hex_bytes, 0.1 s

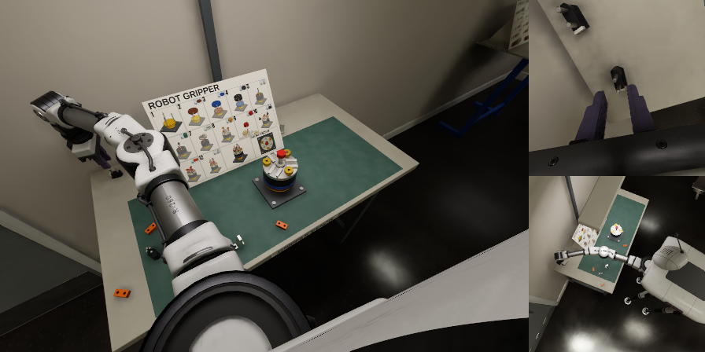R -537 540 500, -2 100 10, 34 10 -93, 26. Base. Head -21 51. Camera 1470, 0 78 63, 100 0 0

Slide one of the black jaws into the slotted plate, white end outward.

7FD80380F800800800C41800800800800800
